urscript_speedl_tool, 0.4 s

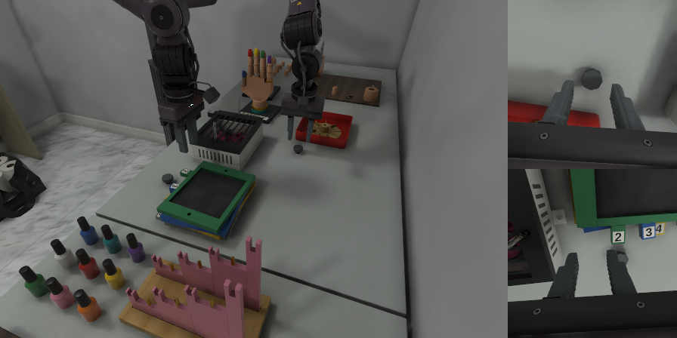R -163 387 601, 0 100 0, -39 0 -92, 32. L 132 438 717, 0 100 0, -96 0 27, 42. Base. Camera 495, 0 61 79, 100 0 0

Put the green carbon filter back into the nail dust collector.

speedl(in_tool([0.023, 0.084, 0.068, 0.00, 0.00, 0.03]), a=5) # right
rq_move(181) # right
speedl(in_tool([0.001, 0.000, 0.000, 0.00, 0.00, 0.00]), a=5) # left
rq_move(158) # left
set_base([0.000, 0.000, 0.000])
